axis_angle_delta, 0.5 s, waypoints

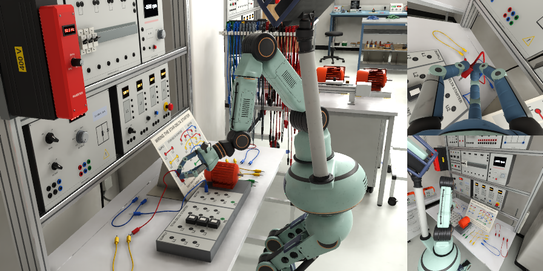R 367 396 213, 70 61 -37, 67 -75 3, 5, tips 0 -20 146, 5 1 147, -5 2 147. Base. Camera -196 1634 881, 33 -87 -36, -94 -34 -3

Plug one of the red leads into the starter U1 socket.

position: -3.1 -1.2 -10.4; rotation: 0.07 -0.95 -0.30 17.4; gripper: 1.6; thumb: 0.0 1.6 -0.8; index: -2.4 -1.1 -1.8; middle: 2.5 -1.3 -1.8
base: 0.0 0.0 0.0
